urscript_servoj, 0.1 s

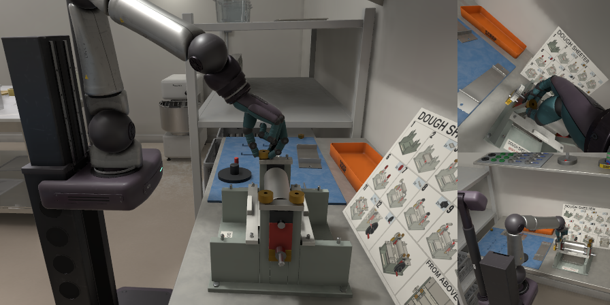R joints 89 5 62 112 25 37 -49, 461 -138 186, -1 0 -100, 100 9 -1, 15, tips 15 31 124, 24 60 125, 6 62 126, -10 43 56, -22 41 51. Torso joints 574. Base. Camera 450 -843 439, -9 94 -34, 100 8 -2
servoj([1.5565, 0.0848, 1.0891, 1.9583, 0.4390, 0.6417, -0.8619])
rq_move(215)
set_thumb([0.015, 0.031, 0.124])
set_index([0.024, 0.060, 0.125])
set_middle([0.006, 0.062, 0.126])
set_ring([-0.010, 0.043, 0.056])
set_little([-0.022, 0.041, 0.051])
set_torso([0.574])
set_base([0.000, 0.000, 0.0000])

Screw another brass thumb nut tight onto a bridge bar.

servoj([1.5216, -0.0277, 1.0744, 2.0110, 0.3230, 0.5329, -0.4559])
rq_move(254)
set_thumb([0.019, 0.059, 0.112])
set_index([0.022, 0.047, 0.120])
set_middle([0.005, 0.046, 0.118])
set_ring([-0.010, 0.044, 0.056])
set_little([-0.021, 0.041, 0.052])
set_base([0.000, 0.000, -0.0005])
